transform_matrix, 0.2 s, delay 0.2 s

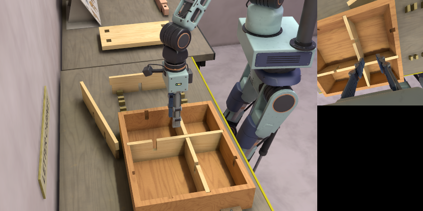R 388 371 137, 0 2 -100, 16 -99 -2, 44. Base. Camera 462 1353 920, -2 -80 -60, -100 3 -1
matrix: 0.987 0.158 0.000 0.388 0.158 -0.987 0.016 0.371 0.003 -0.016 -1.000 0.137; gripper: 0.044
base: 0.000 0.000 0.000

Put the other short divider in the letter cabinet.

matrix: 0.987 0.158 -0.004 0.415 0.158 -0.987 0.012 0.267 -0.002 -0.013 -1.000 0.138
